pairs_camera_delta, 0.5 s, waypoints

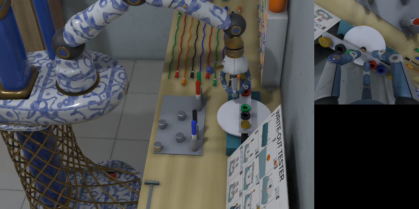R 265 -44 1694, 11 80 58, 16 -59 79, 29, tips 0 -24 146, 20 12 146, -18 11 146. Base. Camera 1302, -7 -73 -68

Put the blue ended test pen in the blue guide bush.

position x=-147 y=+79 z=-75 rotation rx=+7.3 ry=-0.9 rz=+1.4 grip=+1 thumb thumb_x=+0 thumb_y=+0 thumb_z=+1 index index_x=-1 index_y=+0 index_z=+0 middle middle_x=-1 middle_y=+1 middle_z=+0 | base forward=+0 left=+0 turn_left=+0.0
